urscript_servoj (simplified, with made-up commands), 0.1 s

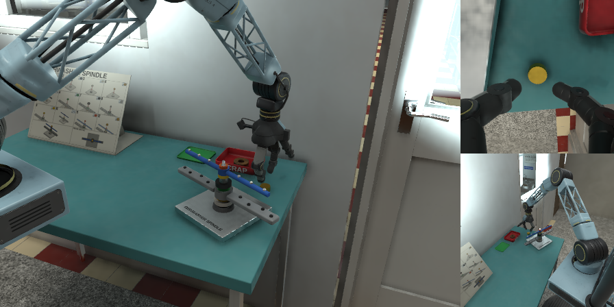R joints 35 50 20 91 -22 44 -10, 745 -265 69, 0 0 -100, 100 9 0, 40, tips 0 -33 176, 30 123 159, 0 31 178, -30 125 157. Torso joints 521. Camera -197 -794 669, 73 52 -45, 58 -81 1
servoj([0.6049, 0.8653, 0.3464, 1.5864, -0.3800, 0.7619, -0.1789])
rq_move(188)
set_thumb([0.000, -0.033, 0.176])
set_index([0.030, 0.123, 0.159])
set_middle([0.000, 0.031, 0.178])
set_ring([-0.030, 0.125, 0.157])
set_torso([0.521])

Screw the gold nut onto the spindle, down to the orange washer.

servoj([0.5949, 0.8950, 0.3332, 1.5837, -0.3874, 0.7328, -0.1726])
set_index([0.030, 0.125, 0.156])
set_middle([0.000, 0.030, 0.178])
set_ring([-0.030, 0.124, 0.158])
